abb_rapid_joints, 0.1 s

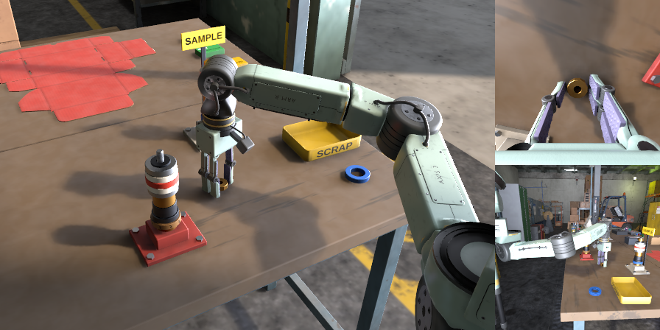R joints 59 100 -83 86 -80 98 -146, 766 -147 19, 0 0 -100, 10 100 0, 41. Torso joints 564. Camera 214 524 687, 47 -66 -58, -80 -60 2
MoveAbsJ [59.2,100.1,-82.7,86.4,-80.4,97.9,-145.9], vmax, fine, tool0;
g_MoveTo 40.8;
Set_torso [564.3];

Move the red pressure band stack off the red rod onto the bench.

MoveAbsJ [59.2,100.4,-82.4,86.2,-80.1,98.2,-146.0], vmax, fine, tool0;
g_MoveTo 46.8;
